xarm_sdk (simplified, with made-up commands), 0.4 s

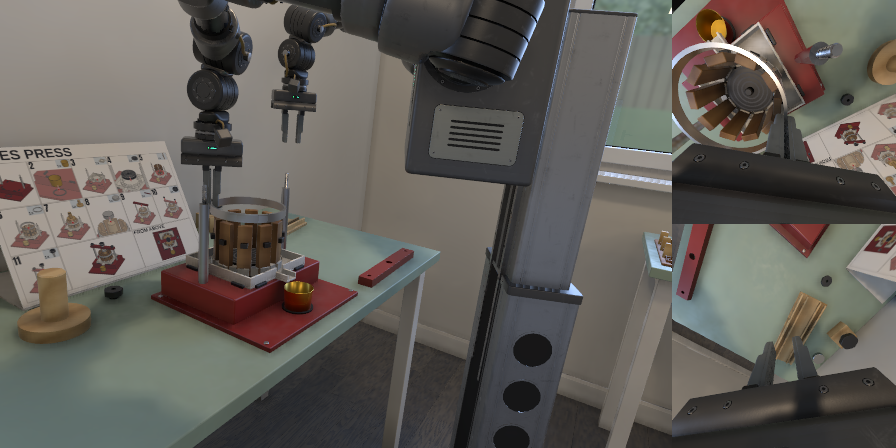R 429 -371 1057, 0 0 -100, 90 43 0, 25. L 493 -4 955, 0 0 -100, 93 37 0, 3. Base. Camera 146 823 1174, 11 -96 -27, -99 -14 9
right.set_servo_cartesian([428.8, -370.9, 1056.6, -179.9, 0.1, 115.2])
right.set_gripper_position(192)
left.set_servo_cartesian([493.3, -3.8, 954.7, -179.9, -0.2, 112.0])
left.set_gripper_position(24)
base.move(0.0, 0.0, 0.0)

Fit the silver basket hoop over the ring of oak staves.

right.set_servo_cartesian([428.8, -371.0, 1056.5, -179.9, 0.1, 115.2])
left.set_servo_cartesian([492.1, -4.5, 942.3, -179.8, -0.2, 111.9])
left.set_gripper_position(3)
base.move(-0.1, 0.0, 0.0)
